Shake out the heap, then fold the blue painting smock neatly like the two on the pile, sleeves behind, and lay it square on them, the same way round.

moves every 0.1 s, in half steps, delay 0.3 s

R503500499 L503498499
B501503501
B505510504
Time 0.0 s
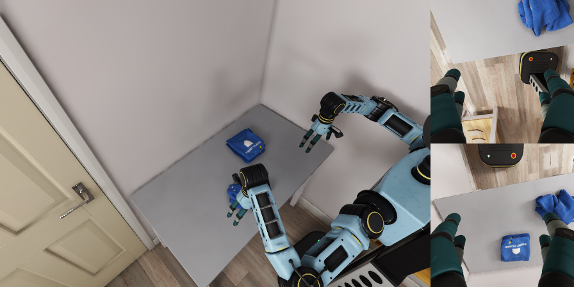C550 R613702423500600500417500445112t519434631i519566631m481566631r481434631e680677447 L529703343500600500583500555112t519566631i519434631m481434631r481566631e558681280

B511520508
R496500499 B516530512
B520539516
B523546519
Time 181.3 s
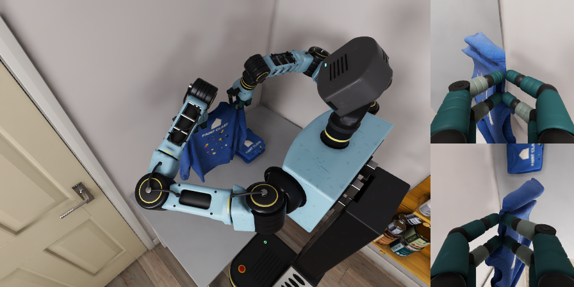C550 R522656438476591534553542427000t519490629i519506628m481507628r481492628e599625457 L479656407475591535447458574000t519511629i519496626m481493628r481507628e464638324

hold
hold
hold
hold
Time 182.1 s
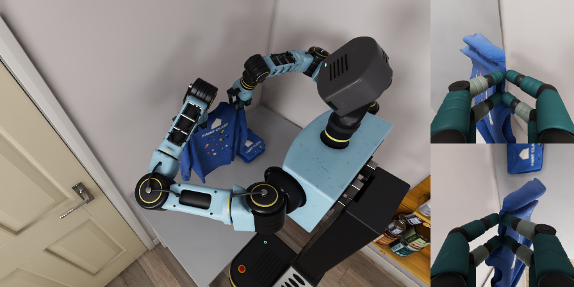C550 R522656438476591534553542427000t519490629i519506628m481507628r481492628e599625457 L479656407475591535447458574000t519511629i519496626m481493628r481507628e464638324

hold
hold
hold
hold
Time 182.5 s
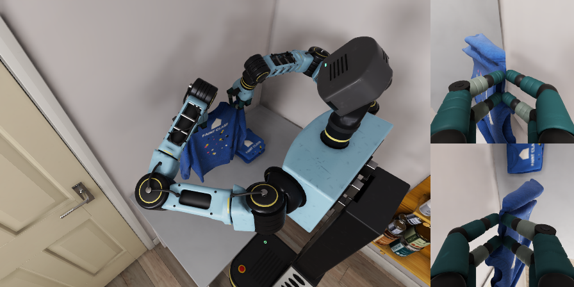C550 R522656438476591534553542427000t519490629i519506628m481507628r481492628e599625457 L479656407475591535447458574000t519511629i519496626m481493628r481507628e464638324

hold
hold
hold
hold
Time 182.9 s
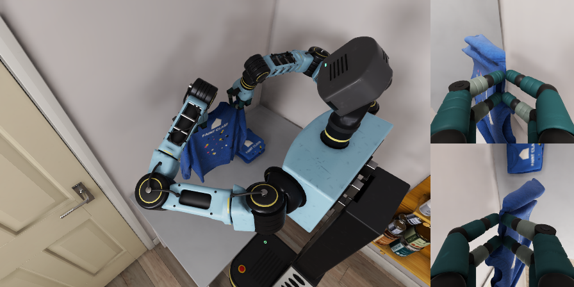C550 R522656438476591534553542427000t519490629i519506628m481507628r481492628e599625457 L479656407475591535447458574000t519511629i519496626m481493628r481507628e464638324

hold
hold
hold
hold
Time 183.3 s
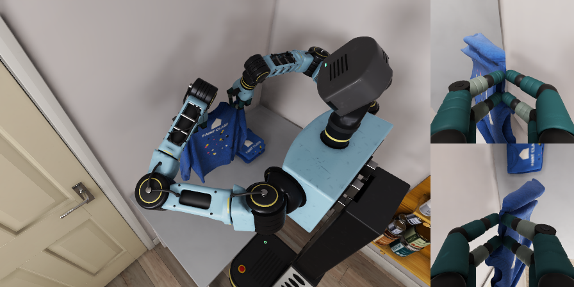C550 R522656438476591534553542427000t519490629i519506628m481507628r481492629e599625457 L479656407475591535447458574000t519511629i519496626m481493628r481507628e464638324

hold
hold
hold
hold
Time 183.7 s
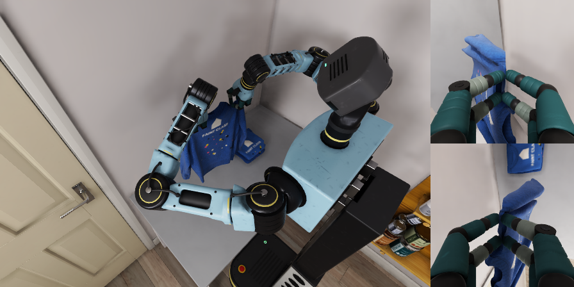C550 R522656438476591534553542427000t519490629i519506628m481507628r481492629e599625457 L479656407475591535447458574000t519511629i519496626m481493628r481507628e464638324

hold
hold
hold
hold
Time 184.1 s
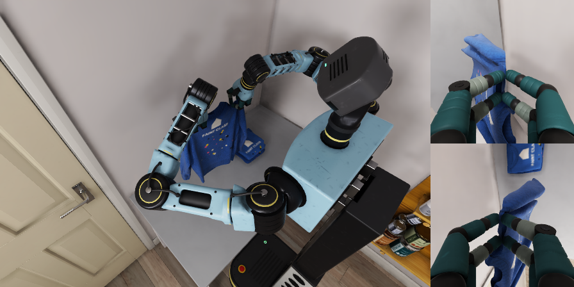C550 R522656438476591534553542427000t519490629i519506628m481507628r481492629e599625457 L479656407475591535447458574000t519511629i519496626m481493628r481507628e464638324

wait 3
R499500502 L497502501
R493502508 L492504506
R481506517500498500500 L483506513
R470510525 L474510520499498502500
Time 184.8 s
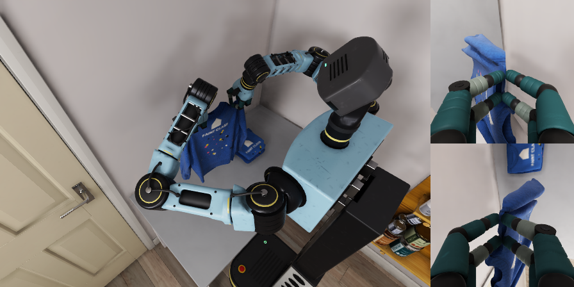C550 R522656438476591534553542427000t519490629i519506628m481507628r481492629e599625457 L479656407475591535447458574000t519511629i519496626m481493628r481507628e464638324

R457516536500496500500 L462514529
R448520545 L453520536500496500500
R437526552501496503500 L445524542502494501500
R431528556501494503500 L439528546502494501500
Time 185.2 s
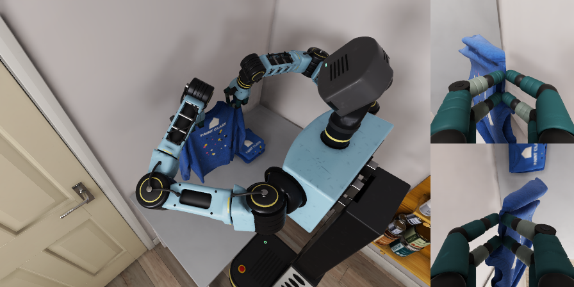C550 R518658441476591534554542427000t519490629i519506628m481507628r481492629e598625457 L476658409475591534447458574000t519511629i519496626m481493628r481507628e464638325

R430532558501494503500 L439530546502494501500
R431532556501494503500 L440532544502494501500
R437532550501494503500 L445534540501494503500
R443532546501494503500 L449534535501494503500
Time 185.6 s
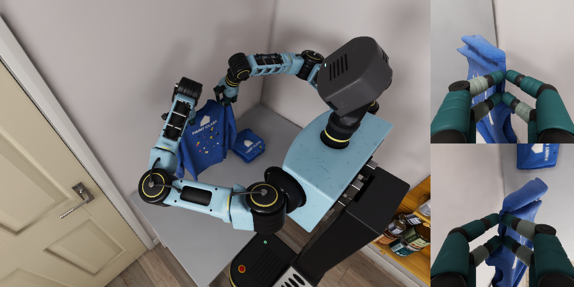C550 R507662450475591533556541428000t519490629i519506628m481507628r481492629e593627455 L466662417475591533445458572000t519511629i519496626m481493628r481507629e465639328

R450532539501494503500 L458532529501494503500m500525485
R456534535503494503500 L463532525501494503500
R462534529503494503500 L469532521501494503500
R468534525501494503500 L472534518502494501500i500521487
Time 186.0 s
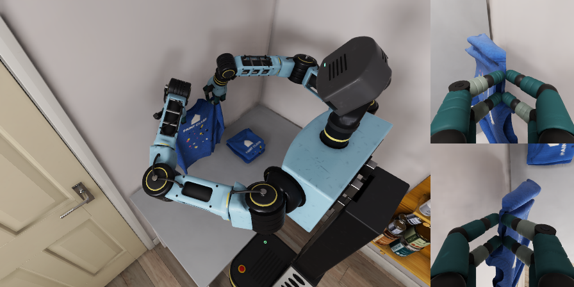C550 R496668459474591532558541430000t519490629i519506628m481507628r481492629e587629453 L456668424473591532442458570000t519511629i519496626m481493628r481507629e467640332

R475532521501494503500 L478532513502494501500r500475484
R482532515501494503500 L483532511502494501500
R488534510501494503500 L489532507501494503500
R494534504502494501500 L497534503501494503500
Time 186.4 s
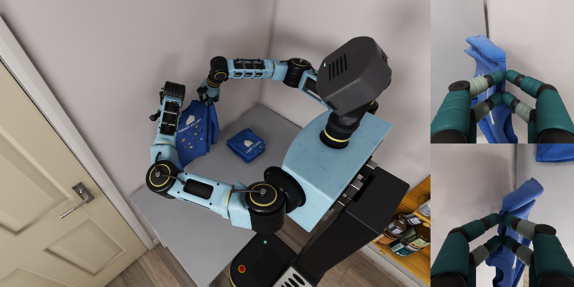C550 R489674464472591531560542432000t519490629i519506628m481507628r481492629e582632450 L451674428472591531440458568000t519511629i519496626m481494628r481507629e468641335

R503532499 L505534498
R510532491e506508502 L510532491
R519532483 L517532483
R524532475 L524532475
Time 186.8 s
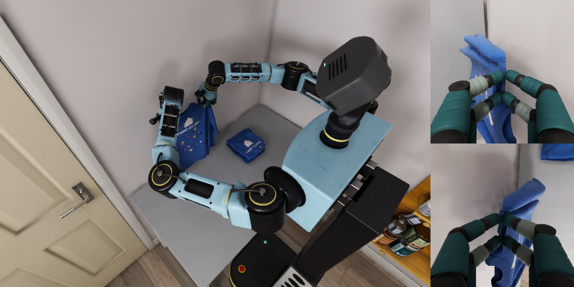C550 R487680466471591531563542434000t519490629i519506628m481507628r481492629e580634449 L449680429471591531438458566000t519511629i519496626m481494628r481507629e469643337

R530532468 L530530468
R536532464 L534532463
R539532461 L538532460
R543534458 L540534459
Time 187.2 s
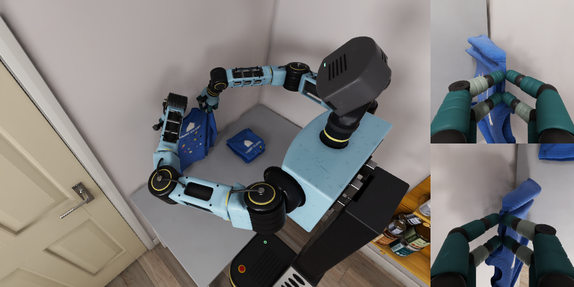C550 R489686463471590531563543435000t519490629i519506628m481507628r481492629e582636450 L451686427470590531438457565000t518511629i519496626m481494628r481507629e469646334

R542534460 L543536458
R543536458 L541538457
R540540459 L542540460
R540542459 L539542461
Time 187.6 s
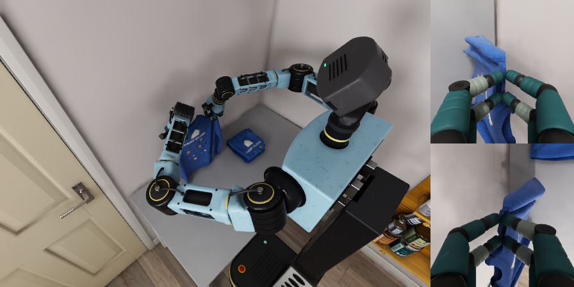C550 R495691457470590531563543435000t519490629i519506628m481507628r481492629e587639452 L457691420470590531438457565000t519511629i519496626m481494628r481507629e468650328

R540546459 L540546459
R540548459 L540550459
R543552458 L541552457
R543554458 L543554456
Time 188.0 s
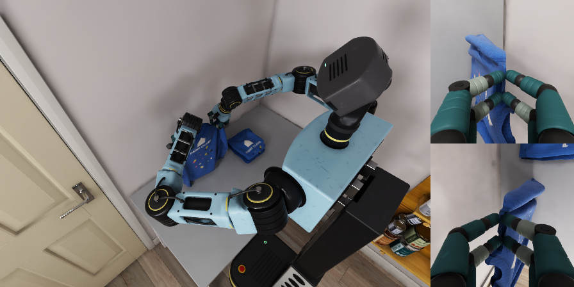C550 R502698450470590531563543435000t519490629i519506628m481507628r481492629e591642453 L464698414470590531438457565000t519511629i519496626m481494628r481507629e468653322

R543556456 L543554456
R543554456 L543554456
R543554456 L542554455
R545556457500498500500 L543556456
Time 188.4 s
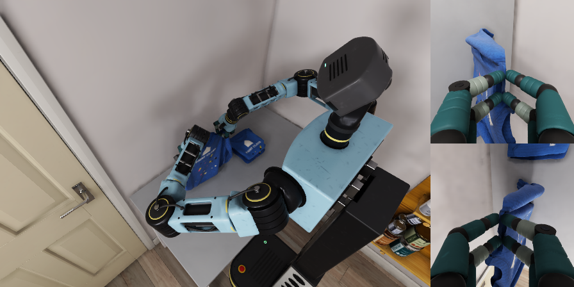C550 R508707443471590531563543435000t519490629i519506628m481507628r481492629e595646454 L470707407470590531438457565000t519511629i519496626m481494628r481507629e468657316

R546556455501496498500 L544558454498502499500
R547558453 L546558455497504501500
R547558453501496498500 L547558453
R547560453 L547560453497504501500r500477485
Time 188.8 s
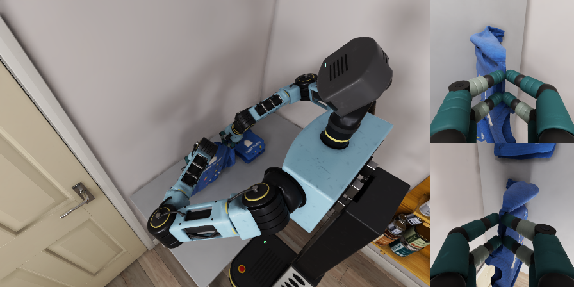C550 R515717436470590531563543435000t519490629i519506628m481507628r481492629e598651453 L477717399470590531438457565000t519511629i519496626m481494628r481507629e469660311

R547562451501496498500 L547562451
R547562451 L547562451500504500500
R547560451501496498500 L548562449500504500500
R550562450 L547562451499504502500
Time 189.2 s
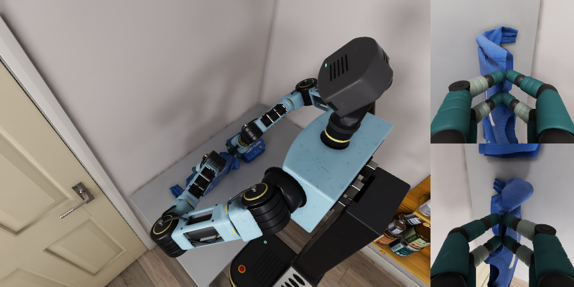C550 R523727428470590531565543437000t519490629i519506628m481507628r481492629e601656452 L485727392470590530439457567000t519511629i519496626m481495628r481505628e471664306

R550562450501496498500 L547562451
R547562451 L549562452497504501500
R547560453500496500500 L549560454
R547560453500496500500 L547560453
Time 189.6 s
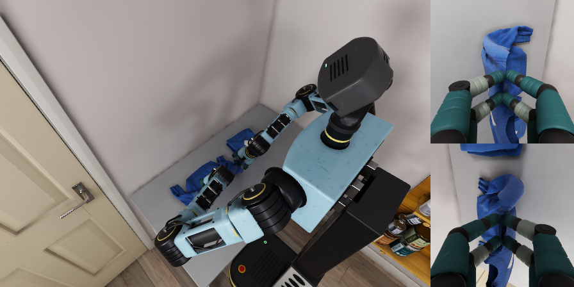C550 R531738420471591531566542438000t519490629i519506628m481507628r481492629e602662449 L492738384470590531441457569000t519511629i519496626m481495628r481505628e474668302

R546558455501496498500 L545558452499504502500
R546558455501496498500 L544558454499504502500
R543556456e500528477 L543556456499504502500
R541554457502496501500 L543556458
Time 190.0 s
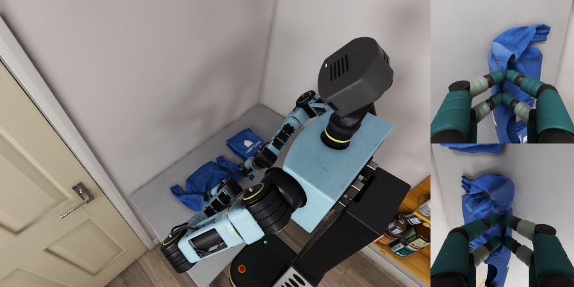C550 R538748412471591530568542440000t519490629i519506628m481507628r481492629e604668446 L500748376470591531442458570000t519511629i519496626m481495628r481505628e478672299

R540552459 L540552459498504499500
R539550461501496498500 L538550460
R538548465 L534548463499504502500
R534544465501496498500 L536546466499504502500
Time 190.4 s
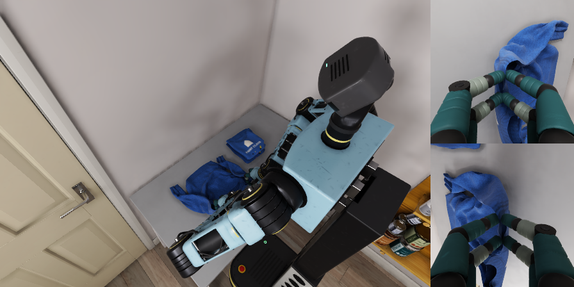C550 R545758405470591530569542442000t519490629i519506628m481507628r481492629e604674442 L507758369470590531444457571000t519511629i519496626m481495628r481505628e481676297

R531542467 L532542469
R530540470 L530540470
R527538473500498500500 L527536472500502500500e514514503
R527534473 L526534475
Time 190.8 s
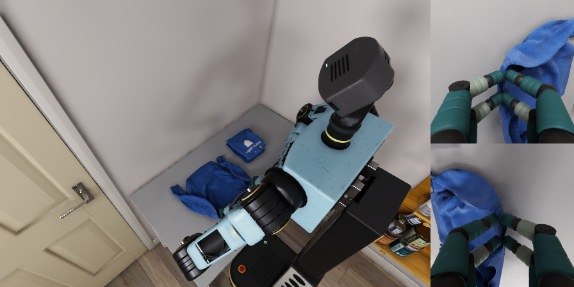C550 R551766399471591530571542443000t519490629i519506628m481507628r481492629e605678437 L513766363470590531446458573000t519511629i519496626m481495628r481505628e485679295

R525532477501498498500 L523532476497502501500
R523530478 L523530478
R519526481 L519526481
R516522485 L514522484
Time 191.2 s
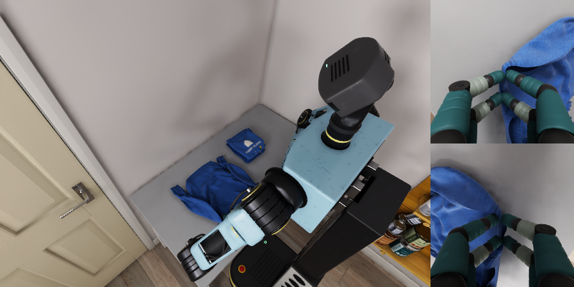C550 R555772394471591530571542444000t519490629i519506628m481507628r481492629e606682433 L517773358471590531447457573000t519511629i519496626m481495628r481505628e488682295

R513516488 L513516488500502500500
R510512489 L510512491
R509508493500498500500 L506508494
R506506496 L504506495
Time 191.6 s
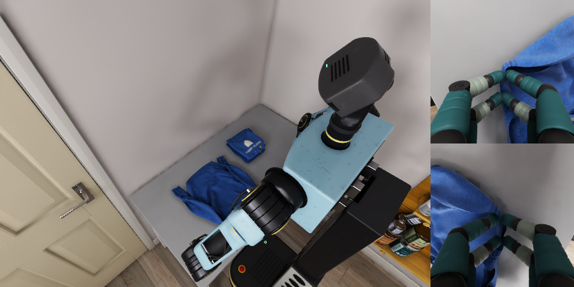C550 R558777391471591530572542444000t519490629i519506628m481507628r481492629e606685430 L520777355470591530447458574000t519511629i519496626m481495628r481505628e491684296

hold
hold
hold
hold
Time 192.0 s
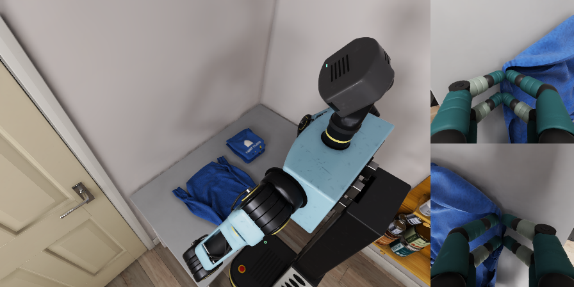C550 R559778390471591530572542445000t519490629i519506628m481507628r481492628e606686429 L521779354471591531448458574000t519511629i519496626m481495628r481505628e491684295

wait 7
Rt500516492i500478487m500477487r500524486 Lt500482491i500520488m500521486r500478486
Rt500508496i500488494m500487494r500514493 Lt500490495i500510495m500511493r500488493
Rt500495501i500505501m500504501r500497500 Lt500503500i500493502m500493501r500506500
Rt500488502i500515503m500514503r500487502 Lt500510502i500483505m500483503r500516503
Rt500487502i500518503m500516503r500485502 Lt500512502i500481505r500516503
Ri500514502 Li500486503
Rt500497501i500506501m500506501r500494501 Lt500503500i500494501
Rm500501500
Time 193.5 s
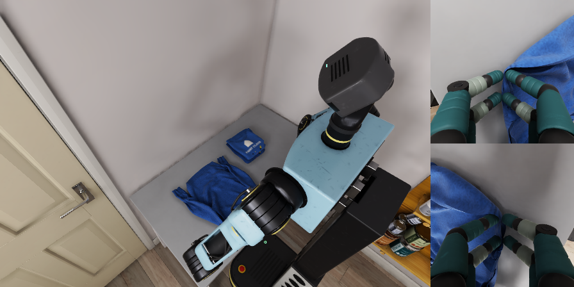C550 R559779390471591530572542445007t519486630i519510629m481511629r481489629e606686429 L521779354471591530448458574007t519514630i519491628m481490629r481510628e492684295

Rr500500501 L503498499
R504498495 L506498496
R510498491r500501500 L510498491
R517498483 L516498485
R521498478 L522498480
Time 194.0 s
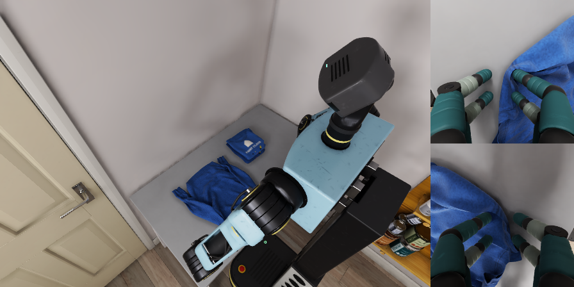C550 R559779390471591530572542445029t519478632i519522631m481522631r481477631e606686429 L521779354471591530448458574028t519522631i519478631m481479631r481522631e492684295

R524498475 L526498475
R523496476 L525496477
R519494481 L519494481
R515492486t500494499i500506500m500506500r500494500 L514492486t500506500i500494500m500493500r500506500
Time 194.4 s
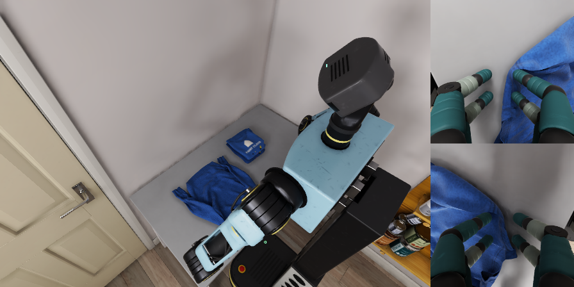C550 R561778388471591530572542445029t519478632i519522631m481522631r481478631e607687428 L523779352471591530448458574028t519522631i519478631m481479631r481522631e492685294

R509488493 L510488491
R506478496i500505500 L506478496
R503466499 L503466499
R501454498 L500454500
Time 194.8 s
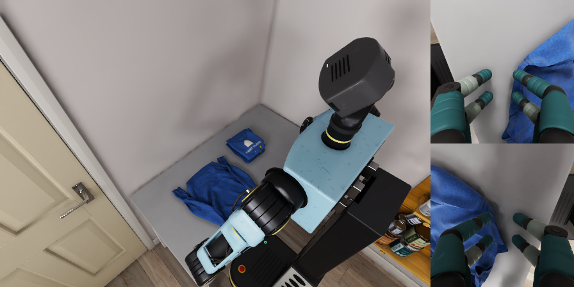C550 R564777385471591530572542445030t519477631i519523631m481523631r481477631e608687427 L526778349471591530448458574030t519523631i519477631m481477631r481523631e493685293

R500442500e498484523 L500442500
R500432500e498480525 L500432500
R499428502 L500428500
R501430503 L500430500
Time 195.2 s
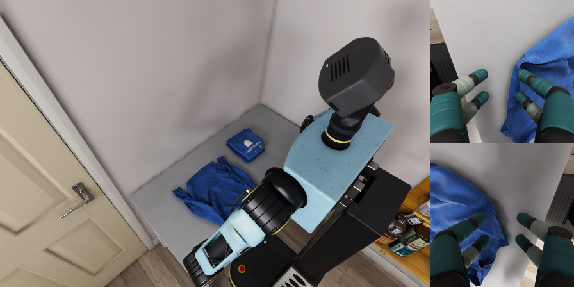C550 R565772384471591530572541445040t519472631i519528631m481528631r481472631e609686429 L527773348471591530448458574040t519528631i519472631m481472631r481528631e492683291

R500444500 L499444502
R500462500 L500462500
R500480500 L502480501
hold
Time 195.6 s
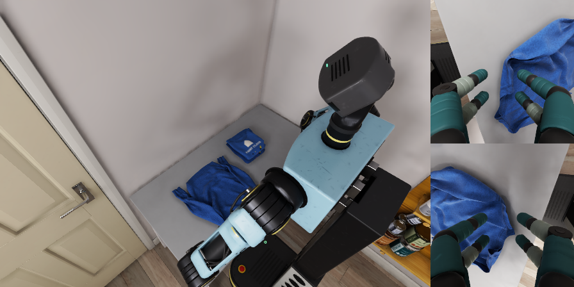C550 R565761384471591530573541445040t519472631i519528631m481528631r481472631e609683433 L526761348471591530448458574040t519528631i519472631m481472631r481528631e488679288

hold
hold
R502498501502502501500t500502500i500498500m500498500r500502500 L501500503t500503500i500497500m500498500r500503500
R501496503i500496499m500496499r500504499 L500500506499498497500t500510500i500490500m500490500r500510500
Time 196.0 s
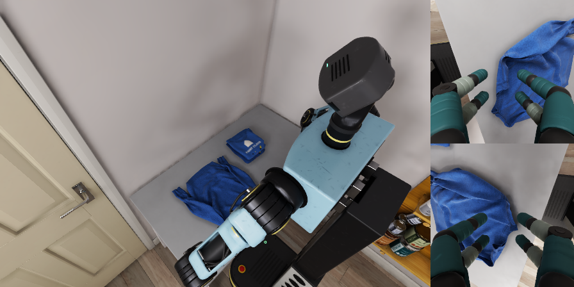C550 R564756385471591530572541445040t519472631i519528631m481528631r481472631e609682434 L526756349471591530448458574040t519528631i519472631m481472631r481528631e487678287

R502492507499506502500t500506499i500489498m500489498r500511498 L499500515494496494500
R502486513497508501500t500502500i500496499m500496499r500504499 L497498520491494488500
R501482520496512501500t500500501i500502501m500502501r500498501 L496498530486492485500
R500476523496514501500r500495501 L495500538483490481500
R500472530496518501500 L495500545480488478500
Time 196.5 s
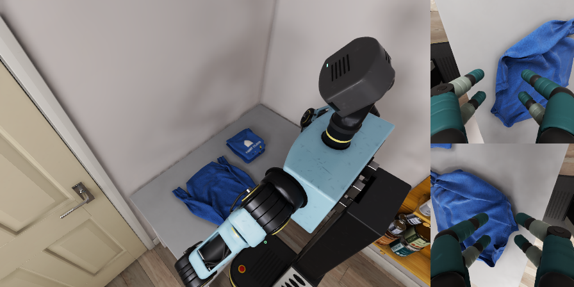C550 R564755385471591531572542444034t519474630i519524630m481524630r481476630e609682435 L526757350472591529447460574054t519536631i519465631m481465631r481534631e487678288

R498466535495520502500 L493500549477488475500
R498462542495524502500 L496502547476488472500
R495458545495526502500 L495502545477486470500
R494458547493528502500 L496504541477486470500
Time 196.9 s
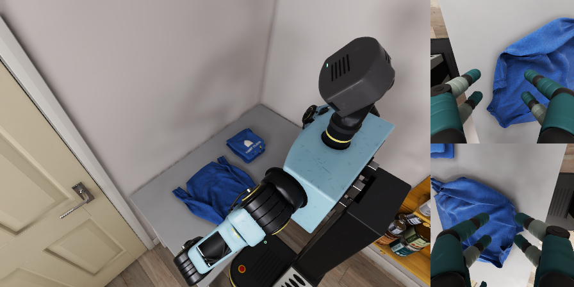C550 R564752389473591530567541438035t519474631i519525631m481525631r481475631e612680437 L525757355480596519439472574059t519538631i519462631m481462631r481537631e486679293

R490458545493528502500 L495504537477486470500
R486460546493528502500 L496506530477486470500
R482460545493528502500 L496506522477486470500
R478464543493530502500 L497508514478486473500
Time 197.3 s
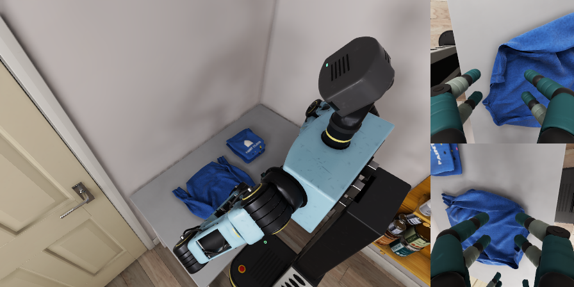C550 R563745396477592531556539427035t519474631i519526631m481526631r481474631e616675442 L524758363495600504431493572059t519538631i519462631m481462631r481538631e485680301

R475466540493532502500 L499512508481488476500
R471468539493534502500 L501522504485492482500
R468468537490536503500 L499532502490494488500
R465468538490538503500 L500546500493496491500
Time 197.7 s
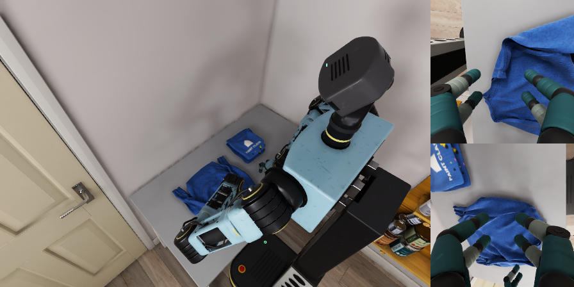C550 R561739404481594530543535417035t519474631i519526631m481526631r481474631e619671445 L524759367512599491426515565059t519538631i519462631m481462631r481538631e485680307

R464470540490540503500 L501554498492496493500
R464470540490540503500 L501560496494496494500
R464470540489540502500 L501558496496496494500
R462470542489540502500 L501552496498498495500
